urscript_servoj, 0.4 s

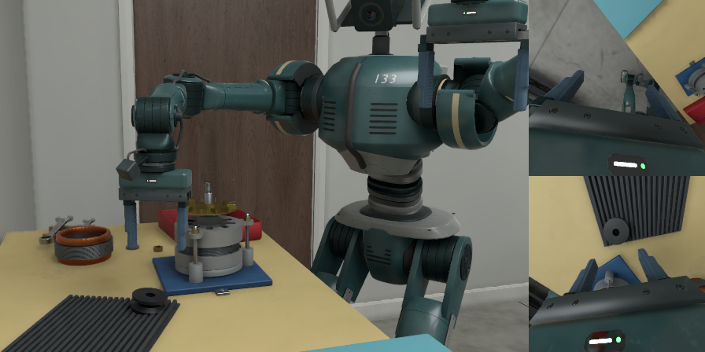R joints 92 15 -98 58 -84 85 9, 592 -106 113, 1 0 -100, 55 -84 1, 72. L joints 141 52 -122 84 -62 103 -154, 455 352 356, 0 0 -100, 0 -100 0, 110. Torso joints 360. Base. Camera 1206 612 381, -77 -61 -17, -62 78 1
servoj([1.6143, 0.2665, -1.7115, 1.0088, -1.4743, 1.4759, 0.1544]) # right
rq_move(87) # right
servoj([2.4594, 0.9099, -2.1377, 1.4583, -1.0850, 1.8032, -2.6872]) # left
rq_move(0) # left
set_torso([0.360])
set_base([0.000, 0.000, 0.0000])

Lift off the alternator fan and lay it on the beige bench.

servoj([1.7300, 0.5092, -1.6755, 1.4841, -1.4342, 1.5531, 0.3861]) # right
set_base([0.000, 0.000, -0.0001])
